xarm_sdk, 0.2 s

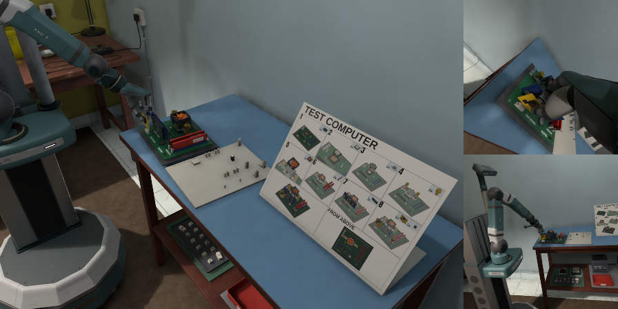R 264 413 85, 26 -1 -96, 13 99 3, 0, tips 15 37 124, 16 55 125, 7 45 62. Base. Camera 1331 -18 735, -64 49 -59, 61 79 0
arm.set_servo_cartesian([264.2, 413.2, 85.4, 178.5, 15.3, 172.0])
arm.set_gripper_position(0)
arm.move_thumb(15.3, 37.4, 123.8)
arm.move_index(16.2, 55.0, 125.1)
arm.move_middle(6.6, 45.0, 62.5)
base.move(0.0, 0.0, 0.0)

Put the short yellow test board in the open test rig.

arm.set_servo_cartesian([263.9, 413.0, 80.9, 178.5, 15.4, 171.9])
arm.set_gripper_position(4)
arm.move_thumb(17.1, 48.2, 120.4)
arm.move_index(17.9, 43.6, 120.8)
arm.move_middle(6.6, 44.4, 63.0)
